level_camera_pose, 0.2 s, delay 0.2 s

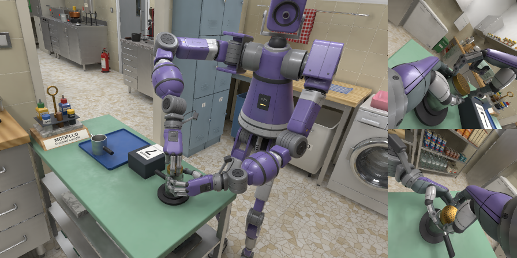R -21 537 748, 0 100 2, 5 2 -100, 51, tips 16 14 124, 24 79 125, 5 79 125, -10 43 56. L -17 569 740, -79 14 59, 59 -9 80, 53, tips 14 -10 124, 21 -76 125, 4 -80 125, -13 -82 121. Base. Camera 1486, 4 45 89, 100 -8 0
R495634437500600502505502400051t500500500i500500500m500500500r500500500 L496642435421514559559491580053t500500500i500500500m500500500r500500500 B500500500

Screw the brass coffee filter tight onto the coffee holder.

R495634437500600503498503400036t502524495i499489499m501489497 L496642435421514559559491580038t502463491i499522494m500512497r500504499
